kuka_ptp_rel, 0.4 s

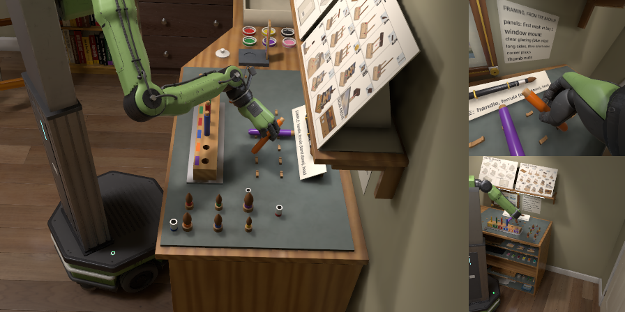R joints -15 45 105 -74 110, 408 -486 914, 36 -1 -93, 9 -99 5, 16, tips 15 30 124, 24 61 125, 6 61 125, -10 43 56. Torso joints 826. Base. Camera -360 -1404 1972, 41 59 -70, 84 -54 4

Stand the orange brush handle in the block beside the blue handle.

PTP_REL {A1 -11.31, A2 9.13, A3 1.38, A4 21.59, A5 9.26}
GRIP(0.6)
